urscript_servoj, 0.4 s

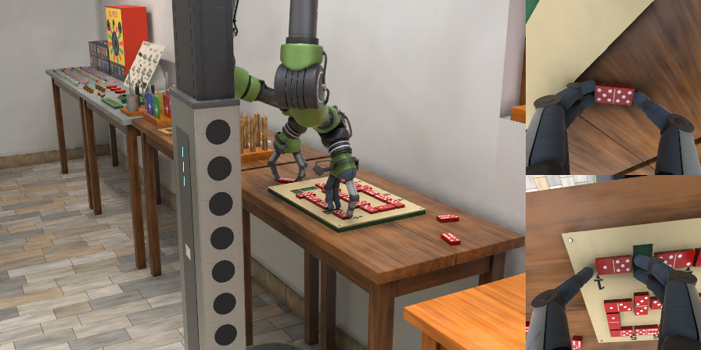R joints -51 -20 91 -27 -101 -42, 224 -121 841, 0 0 -100, -9 100 0, 58, tips 0 -37 145, 12 37 147, -12 38 147. L joints -1 -21 87 -25 -98 -37, 228 266 818, 0 0 -100, -75 66 0, 52, tips 0 36 145, 12 -33 147, -12 -33 147. Torso joints 834. Base. Camera -584 -1649 1452, 34 90 -29, 93 -36 -2
servoj([-0.8918, -0.3481, 1.5891, -0.4710, -1.7652, -0.7339]) # right
rq_move(139) # right
set_thumb([0.000, -0.037, 0.145]) # right
set_index([0.012, 0.037, 0.147]) # right
set_middle([-0.012, 0.038, 0.147]) # right
servoj([-0.0144, -0.3619, 1.5222, -0.4403, -1.7148, -0.6467]) # left
rq_move(151) # left
set_thumb([0.000, 0.036, 0.145]) # left
set_index([0.012, -0.033, 0.147]) # left
set_middle([-0.012, -0.033, 0.147]) # left
set_torso([0.834])
set_base([0.000, 0.000, 0.0000])

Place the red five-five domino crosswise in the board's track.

servoj([-0.4651, -0.3238, 1.6553, -0.4690, -1.8541, -0.7604]) # right
rq_move(132) # right
set_thumb([0.000, -0.039, 0.145]) # right
set_index([0.012, 0.039, 0.147]) # right
servoj([-0.1735, -0.4407, 1.7268, -0.3097, -1.8539, -0.4461]) # left
rq_move(184) # left
set_thumb([0.000, 0.025, 0.144]) # left
set_index([0.012, -0.027, 0.146]) # left
set_middle([-0.012, -0.026, 0.146]) # left
